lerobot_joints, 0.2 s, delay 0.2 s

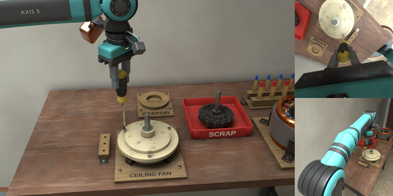R joints -29 -3 93 3 92 -130, 543 280 234, -6 3 -100, -37 -93 0, 31. Camera 841 -394 639, -26 80 -53, 95 30 -3
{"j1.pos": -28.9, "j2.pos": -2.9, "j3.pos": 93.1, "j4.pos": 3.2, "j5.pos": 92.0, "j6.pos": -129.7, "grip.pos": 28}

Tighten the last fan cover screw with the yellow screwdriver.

{"j1.pos": -28.6, "j2.pos": -3.3, "j3.pos": 93.8, "j4.pos": 3.8, "j5.pos": 90.6, "j6.pos": -108.4, "grip.pos": 20}
